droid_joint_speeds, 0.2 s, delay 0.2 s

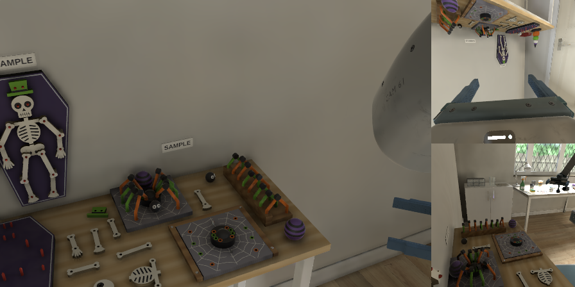R joints 81 18 23 139 62 91 24, 345 -98 285, 55 83 -7, -83 55 -2, 110. Torso joints 502. Base. Camera -223 365 846, 83 -17 -52, -18 -98 2

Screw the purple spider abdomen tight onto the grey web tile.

[-0.02, 0.02, 0.01, -0.02, 0.02, -0.03, 0.02, 0.00, 0.000, 0.044, 0.000, 0.00]
